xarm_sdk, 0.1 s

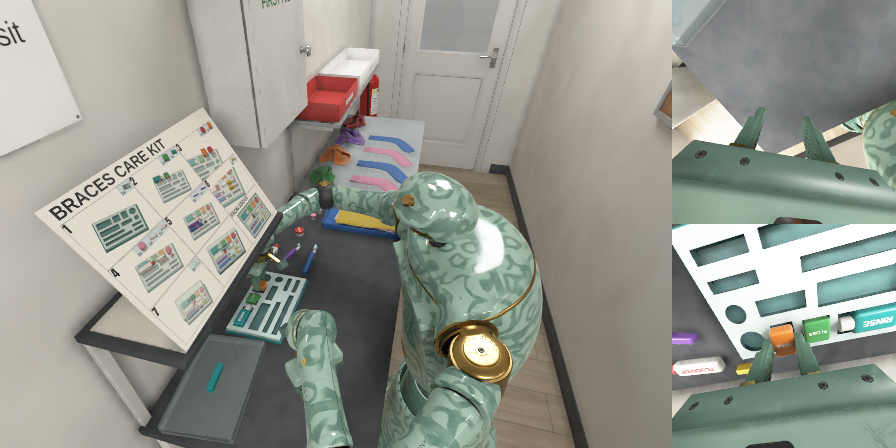R 584 -238 45, 13 -5 -99, 31 95 -1, 30. L 409 170 124, -2 -2 -100, -88 -47 2, 50. Base. Camera 400 583 887, -6 -80 -60, -100 7 0
right.set_servo_cartesian([583.8, -238.0, 44.6, -179.7, 8.0, 161.8])
right.set_gripper_position(228)
left.set_servo_cartesian([408.9, 169.6, 123.7, 178.7, -0.4, -62.0])
left.set_gripper_position(387)
base.move(0.0, 0.0, 0.0)

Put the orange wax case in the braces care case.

right.set_servo_cartesian([586.0, -238.5, 41.3, -179.6, 7.4, 161.8])
right.set_gripper_position(212)
left.set_servo_cartesian([408.9, 169.5, 123.7, 178.7, -0.4, -62.0])
base.move(0.0, 0.1, 0.0)
